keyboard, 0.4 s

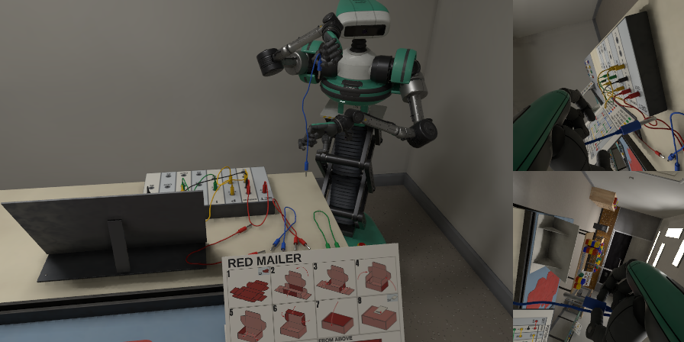R 206 401 1476, -71 45 -54, 61 -1 -80, 2, tips 18 34 106, 18 57 107, 6 45 63, -10 43 56, -22 42 51. L 197 718 1464, -41 46 -79, 89 -1 -46, 27, tips 16 -18 106, 16 -76 108, 7 -44 75, -10 -41 66, -21 -39 59. Base. Camera 924, 0 48 88, 100 0 0

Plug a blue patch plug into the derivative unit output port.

R> x1 L> a3 s1 q1 x1
